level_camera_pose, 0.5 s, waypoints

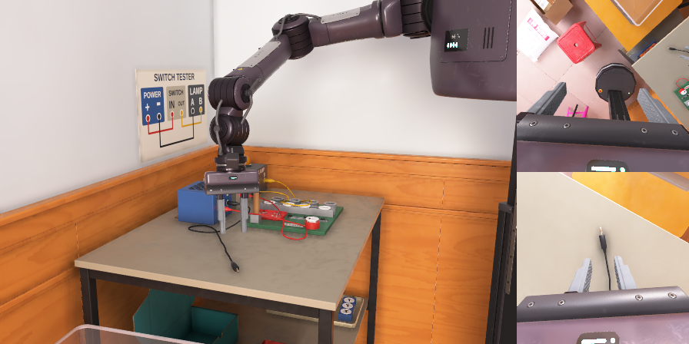R -54 329 990, 4 98 -17, -98 0 -19, 34. L 127 -110 601, 0 100 0, -34 0 94, 110. Base. Camera 413, 0 21 98, 100 0 0
R487582497504598483402500481034 L532473400500600500466500594110 B500500500

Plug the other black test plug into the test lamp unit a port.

R487589492505598483404500471034 L532473401500600500466500594110
